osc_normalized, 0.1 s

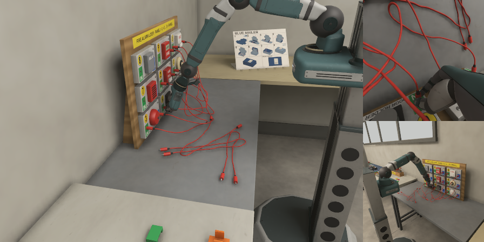R 704 85 884, 71 -42 -56, -12 71 -69, 0, tips 16 37 124, 16 59 126, 7 45 63. Base. Camera 155 1236 1442, 34 -83 -45, -93 -36 -4

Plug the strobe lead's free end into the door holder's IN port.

[0.000, 0.000, 0.000, 0.008, -0.044, 0.002, 0.99, 0.000, 0.000, 0.000, 0.000, 0.000, 0.000, 0.000, 0.000, 0.000, 0.000, 0.000, 0.000]
